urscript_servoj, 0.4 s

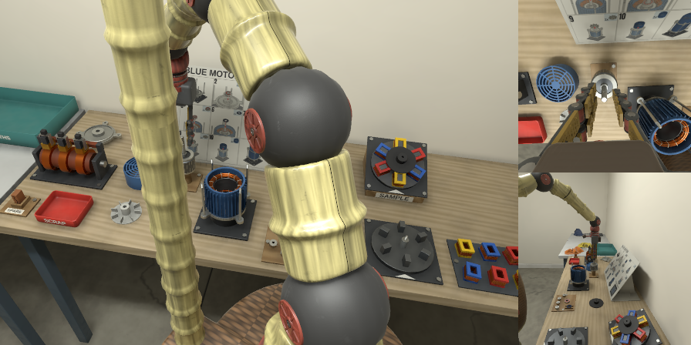R joints -57 34 23 70 0 53 35, 415 583 970, 0 0 -100, 37 -93 1, 28. Torso joints 264. Base. Camera -227 -27 1614, 65 37 -66, 52 -85 4
servoj([-0.9890, 0.5917, 0.4066, 1.2147, -0.0069, 0.9231, 0.6136])
rq_move(200)
set_torso([0.264])
set_base([0.000, 0.000, 0.0000])

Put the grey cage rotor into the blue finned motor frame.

servoj([-0.9881, 0.6200, 0.4273, 1.2128, -0.0071, 0.8713, 0.6130])
